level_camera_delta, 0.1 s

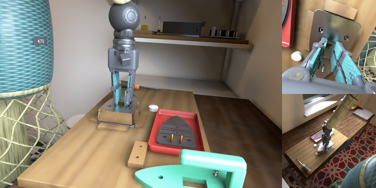R -45 199 572, 1 100 -1, -99 1 17, 21. Camera 280, 2 31 95, 100 -5 0

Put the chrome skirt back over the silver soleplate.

R497502501501500500479
